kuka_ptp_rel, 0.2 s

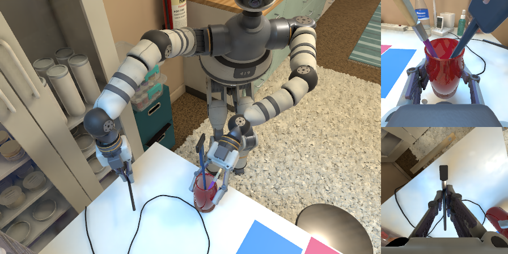R joints 148 25 -26 52 14 -71 -48, 493 -491 74, 4 8 -100, -16 98 7, 8. L joints 110 -16 75 56 -154 -32 79, 587 -266 73, 71 -60 -37, -64 -76 0, 65. Torso joints 374. Camera 929 -340 734, -67 8 -74, 15 99 -3

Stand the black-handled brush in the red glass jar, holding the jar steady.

R: PTP_REL {A1 0.53, A2 0.65, A3 0.32, A4 -1.81, A5 2.96, A6 -2.85, A7 6.75}
R: GRIP(6.1)
L: GRIP(56.0)
